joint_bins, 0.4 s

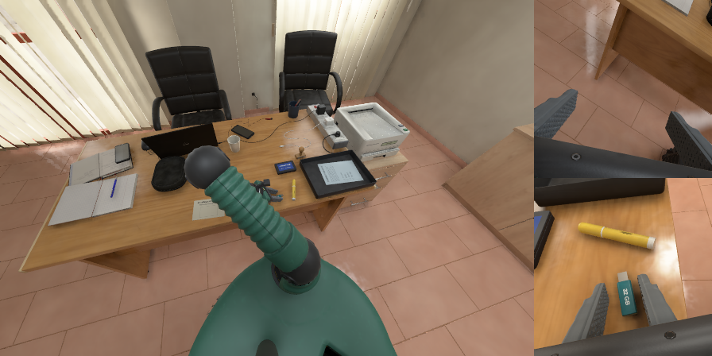R joints -1 46 -26 126 128 -33 151, 273 -485 18, -37 -61 -70, -85 52 0, 38. L joints 73 28 -3 106 49 75 58, 333 500 192, 63 -42 -66, -42 -89 17, 110. Torso joints 543. Base. Head -58 53. Camera 72 -62 772, 32 -52 -79, -85 -53 0

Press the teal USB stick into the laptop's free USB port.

128 129 128 127 129 127 128 88 128 128 128 128 128 128 128 255 128 128 128 128 128 128
